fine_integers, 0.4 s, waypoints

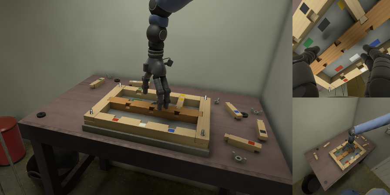R 615 -400 116, 0 0 -100, -74 -68 0, 129, tips 0 -77 177, 15 75 179, -15 75 179. Base. Camera -142 -558 499, 87 22 -45, 26 -97 3
61530,-39955,11570,-28718,12637,15,12924,0,-7688,17672,1517,7489,17854,-1517,7483,17857,0,0,0

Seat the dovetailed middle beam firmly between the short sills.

61082,-49214,11415,-30861,5767,62,12982,0,-7716,17669,1517,7486,17838,-1517,7480,17841,0,-1,2
